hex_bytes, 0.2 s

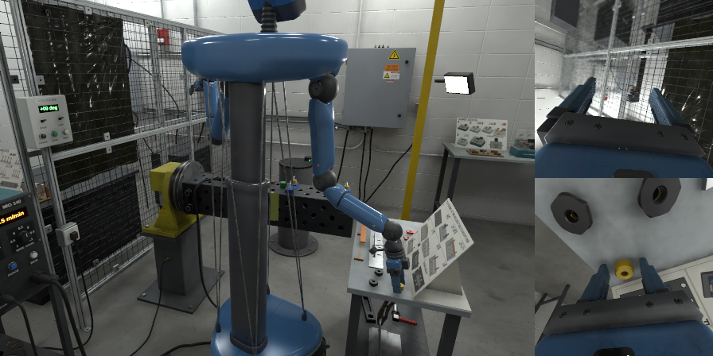R 514 774 1043, 20 97 -13, 55 0 84, 54. L -400 121 1967, -42 42 80, -89 0 -46, 94. Base. Camera 791, 0 31 95, 100 -1 0

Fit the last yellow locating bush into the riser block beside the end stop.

7FA7FF805800800800DA5800800800800800800000800800800
